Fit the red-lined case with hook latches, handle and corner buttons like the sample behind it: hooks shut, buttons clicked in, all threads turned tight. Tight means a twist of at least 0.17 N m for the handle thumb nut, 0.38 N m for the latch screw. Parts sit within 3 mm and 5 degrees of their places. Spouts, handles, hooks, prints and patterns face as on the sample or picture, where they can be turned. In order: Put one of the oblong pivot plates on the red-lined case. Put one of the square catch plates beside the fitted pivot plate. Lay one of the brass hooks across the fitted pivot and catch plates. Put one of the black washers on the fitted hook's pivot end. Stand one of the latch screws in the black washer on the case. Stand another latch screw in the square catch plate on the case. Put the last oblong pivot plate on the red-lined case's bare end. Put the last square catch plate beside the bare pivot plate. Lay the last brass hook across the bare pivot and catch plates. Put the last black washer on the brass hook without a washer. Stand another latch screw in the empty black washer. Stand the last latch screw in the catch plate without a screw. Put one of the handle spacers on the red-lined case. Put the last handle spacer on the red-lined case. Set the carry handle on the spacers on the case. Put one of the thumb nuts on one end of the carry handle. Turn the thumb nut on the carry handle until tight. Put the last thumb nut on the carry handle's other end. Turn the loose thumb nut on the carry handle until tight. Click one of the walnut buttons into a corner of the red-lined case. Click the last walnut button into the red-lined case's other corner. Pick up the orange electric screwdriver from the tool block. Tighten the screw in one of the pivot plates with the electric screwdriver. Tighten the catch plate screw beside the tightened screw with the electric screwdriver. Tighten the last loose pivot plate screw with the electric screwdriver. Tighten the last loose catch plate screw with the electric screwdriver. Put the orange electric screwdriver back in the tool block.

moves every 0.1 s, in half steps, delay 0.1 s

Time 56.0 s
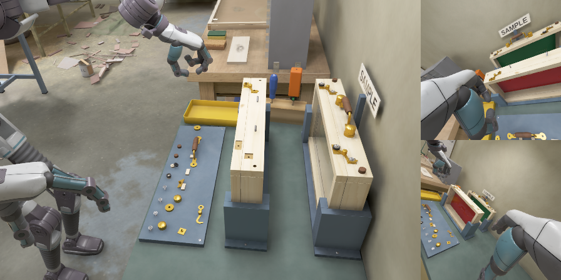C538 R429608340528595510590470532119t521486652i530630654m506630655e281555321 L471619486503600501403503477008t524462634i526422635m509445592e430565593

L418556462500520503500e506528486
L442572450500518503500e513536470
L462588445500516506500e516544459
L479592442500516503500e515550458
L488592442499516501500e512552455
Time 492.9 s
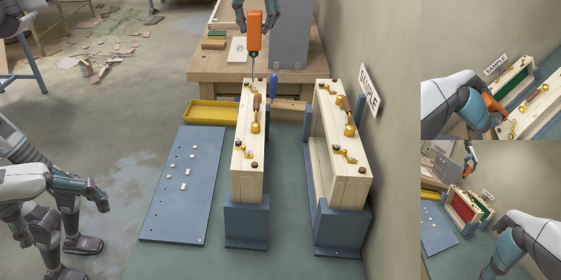C538 R429608340528596510590470532119t521486652i530630654m506630655e280554321 L528582483499600502407499536033t532469653i529412654m506417654e435555578

L500506497
hold
hold
hold
L500500503t502465488i500525493
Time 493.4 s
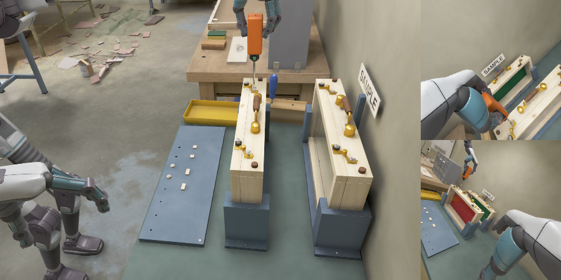C538 R429608340528596510590470532119t521486652i530630654m506630655e280554321 L528584482499600502407499537033t532469653i529412654m506417654e435555578

hold
L503500503
hold
hold
hold
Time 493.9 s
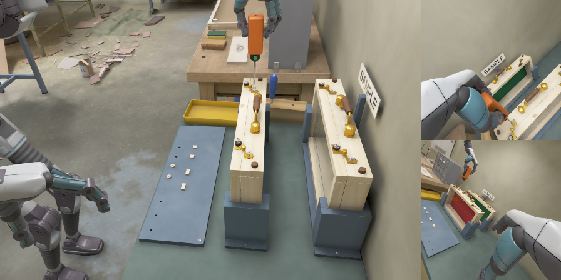C538 R429608340528596510590470532119t521486652i530630654m506630655e280554321 L529584482499600502407499537033t535468653i527412654m506418653e435556578

L500498500
L501498501
hold
L501498501
hold
hold
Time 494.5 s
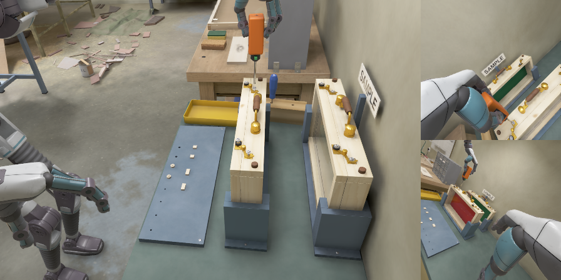C538 R429609340528596510590470532119t521486652i530630654m506630655e280555321 L529584483499600502407499537033t535468653i527412654m506418653e435556578

hold
L499502501
L499506501
L500510500
L500512500
L500514500
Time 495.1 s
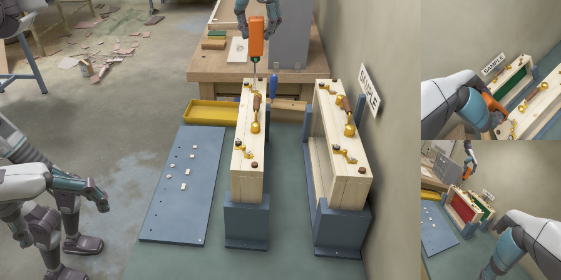C538 R429608340528596510590470532119t521486652i530630654m506630655e280554321 L529586483500600501407499537033t535468653i527412654m506418653e435557579

L499518501
L500520500
L501524501
L504524501
L503524503t495467489m500507497
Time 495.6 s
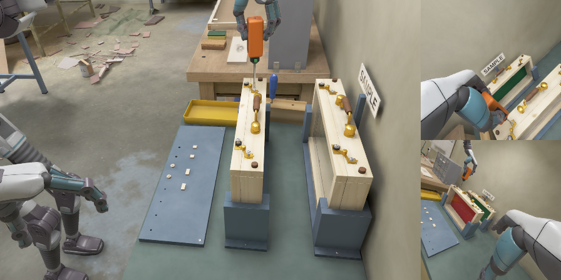C538 R429608340528595510590470532119t521486652i530630654m506630655e280554321 L529586483500600501407500537030t540467652i526412654m506421652e435557579

L503526503
Lt487467489i503526493m500505498
hold
L504526501
hold
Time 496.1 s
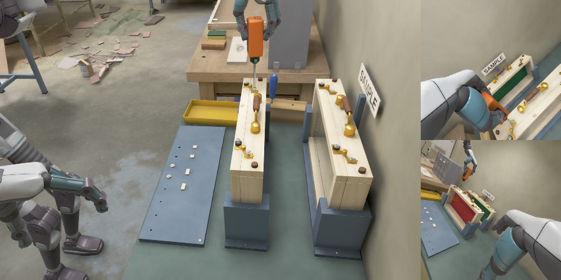C538 R429608340528595510590470532119t521486652i530630654m506630655e280555321 L528586483500600501407500536031t537467652i527412654m505420653e435558579

L504528501
hold
L503526500
hold
hold
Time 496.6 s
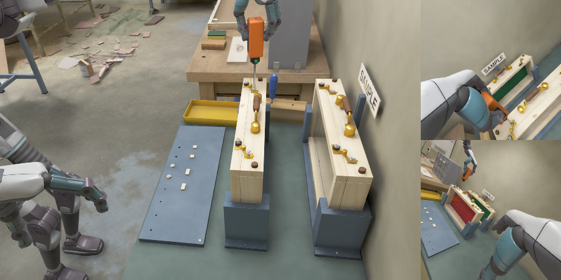C538 R429608340528595510590470532119t521486652i530630654m506630655e280555321 L529587483500600501407500536031t537467652i527411654m505420653e435558579

hold
L503526503
hold
L503526500
hold
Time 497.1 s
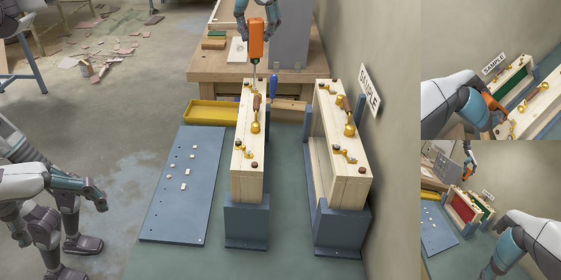C538 R429608340528595510590470532119t521486652i530630654m506630655e280555321 L529587483500600501407500536031t537467652i527411654m505420653e435558579

L501526501
hold
L503526503
hold
L503526500
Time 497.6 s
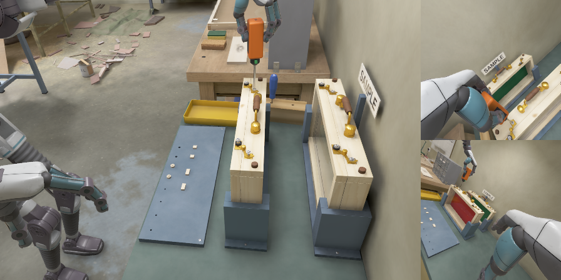C538 R429608340528595510590470532119t521486652i530630654m506630655e280555321 L529587483500600501407500536031t537467652i527411654m505419653e435558579

L503526500
hold
L503526503
L503528503
hold
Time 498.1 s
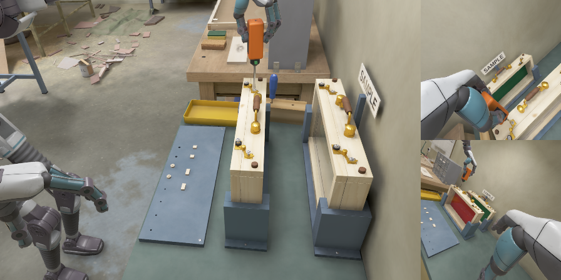C538 R429608340528595510590470532119t521486652i530630654m506630655e280554321 L529588483500600501407500536031t537467652i527411654m505419653e435559579

hold
L503526500
hold
L501528501
hold
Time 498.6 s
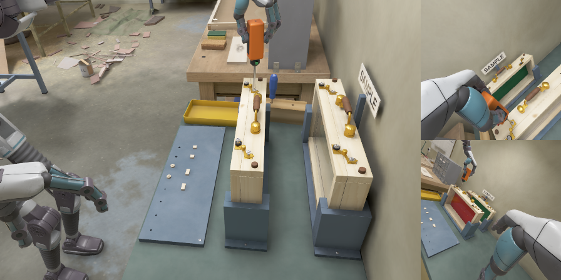C538 R429608340528595510590470532119t521486652i530630654m506630655e280554321 L529588483500600501406500535030t540467652i526411654m505421652e435559579

hold
hold
L503520500503490503500
L503514500503474503500
L503510500501466501500
L501508501503468500500
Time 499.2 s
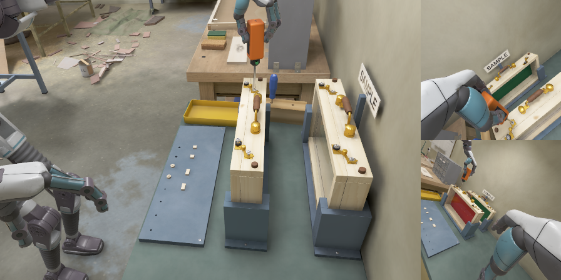C538 R429608340528595510590470532119t521486652i530630654m506630655e280555321 L529588483500600501402499518032t535467652i527411655m505418653e435557577

L501508501503480500500
Lt495467488m501510496
L500508503
Lt498467488
L501508501500500500500
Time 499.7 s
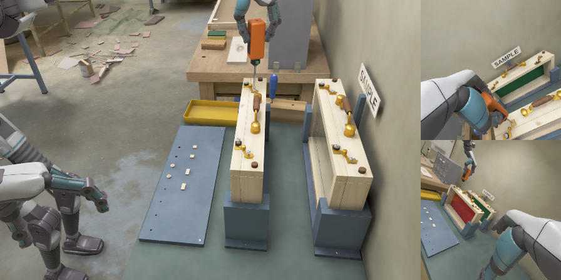C538 R429608340528595510590470532119t521486652i530630654m506630655e280554321 L529588483500600501400499508033t532468653i528411655m506417654e436557576

L501508501500496500500
L500506500501492501500t499466488i501526493
L500504500501488501500
L500504500500488500500
Lt501466488e501496496
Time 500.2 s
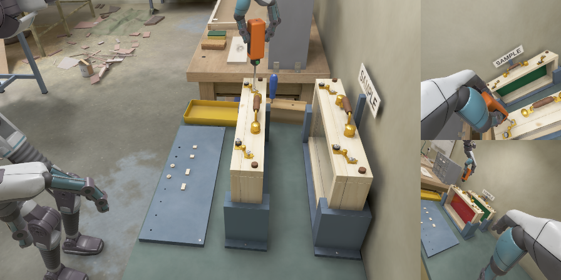C538 R429608340528595510590470532119t521486652i530630654m506630655e280554321 L529588483499600501400499502033t533468653i528411655m506417654e436556574

hold
hold
Lt501466488
hold
L501496501
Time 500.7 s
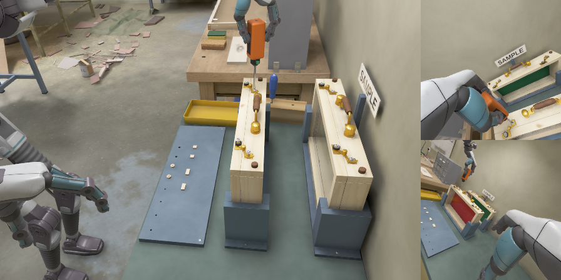C538 R429608340528595510590470532119t521486652i530630654m506630655e280554321 L529588483499600501400499500033t535468653i528411655m506417653e436556574

L501488501t502466488
L500470500
L497458497
L489464491
L476480484e499482499
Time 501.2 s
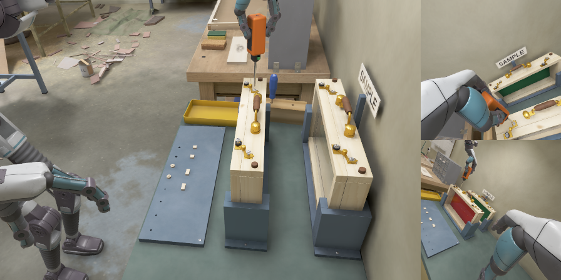C538 R429608340528595510590470532119t521486652i530630654m506630655e280554321 L528581482499600501400499500032t538467652i528411655m506419653e436553573

L462484467
L452480451
L451478430t500467488m500508497
L457484416501500501500e509482444
L467492406501502501500e511484431
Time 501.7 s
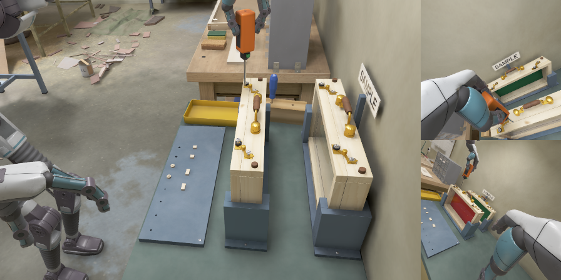C538 R429608340528596510590470532119t521486652i530630654m506630655e280554321 L517577468499600501400499500031t539467652i528411655m506419653e437549566

L475496404e509488427
L481502404501502501500e508492419
L484498404501502499500e505492417
L484498404501504499500e502496417
L485498402e498494415
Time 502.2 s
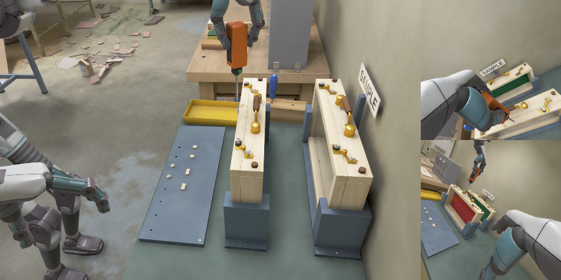C538 R429608340528596510590471532119t521486652i530630654m506630655e280554321 L512577444499600502400499502031t540467652i528411655m505420653e439547544

L488500402501504499500e494490414
L492502404500504497500
L498510418501506499500
L503516435
L506518463499504499500
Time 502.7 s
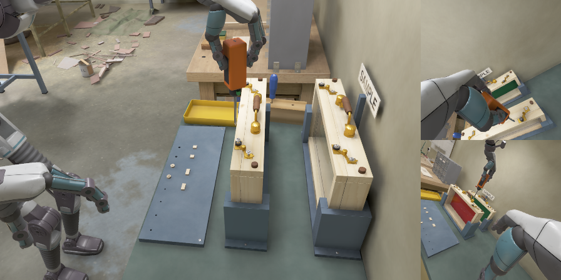C538 R429609340528596510590470532119t521486652i530630654m506630655e280555321 L510579420499600504400499506031t540467652i528411655m505420653e437546521

L503518483
L501512499
L499506501t499467488i500527492
L499502501
hold
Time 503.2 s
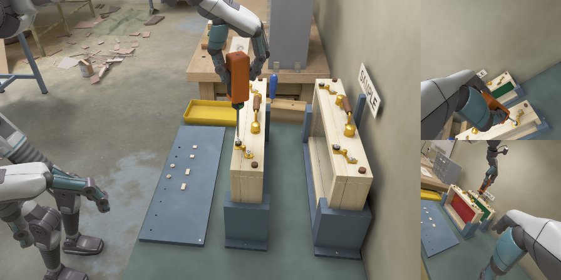C538 R429608340528596510590470532119t521486652i530630654m506630655e280555321 L511582416500600504400499507030t540467652i527411655m505420653e437548520

hold
hold
L501498504
L501500507
L501500507
